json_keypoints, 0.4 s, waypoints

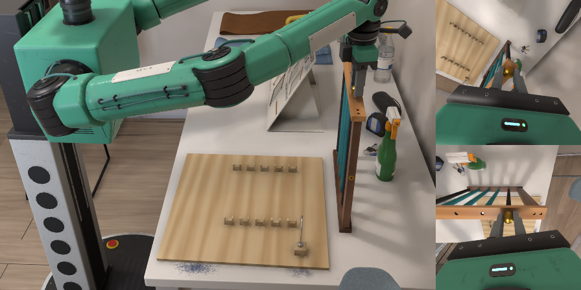R 738 -79 1134, 0 1 -100, 17 -98 -1, 22. L 739 173 1129, 1 0 -100, 90 43 0, 22. Base. Camera 580 -1228 1757, -13 81 -57, 99 12 -5
{"right": {"points": [738.0, -79.6, 1253.8, 734.8, -58.2, 1133.9, 742.0, -99.5, 1133.7]}, "left": {"points": [738.1, 173.3, 1248.5, 758.0, 181.8, 1128.6, 720.0, 163.8, 1128.4]}, "base": [0.0, 0.0, 0.000]}

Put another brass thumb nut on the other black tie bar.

{"right": {"points": [739.3, -80.7, 1251.8, 736.8, -64.3, 1131.9, 742.3, -95.6, 1131.7]}, "left": {"points": [738.5, 173.4, 1245.6, 753.7, 179.7, 1125.6, 724.6, 165.9, 1125.6]}, "base": [0.1, 0.0, 0.000]}
